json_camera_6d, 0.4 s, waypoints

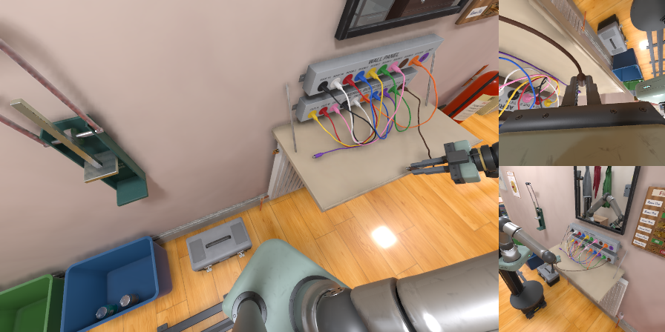R 535 9 599, -59 20 78, -19 91 -38, 12. Camera 1475, 0 -52 -85
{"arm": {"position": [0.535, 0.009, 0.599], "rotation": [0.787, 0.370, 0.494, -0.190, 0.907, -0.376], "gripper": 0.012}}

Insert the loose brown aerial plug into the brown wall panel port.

{"arm": {"position": [0.602, -0.044, 0.593], "rotation": [0.787, 0.465, 0.405, -0.418, 0.885, -0.203], "gripper": 0.000}}
